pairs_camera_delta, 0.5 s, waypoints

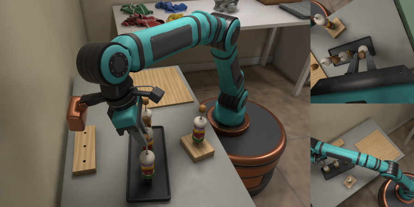R -31 87 612, 32 74 59, -4 63 -78, 20. Camera 660, 0 -78 -63

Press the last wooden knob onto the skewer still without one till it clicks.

position x=+4 y=+10 z=+8 grip=-9
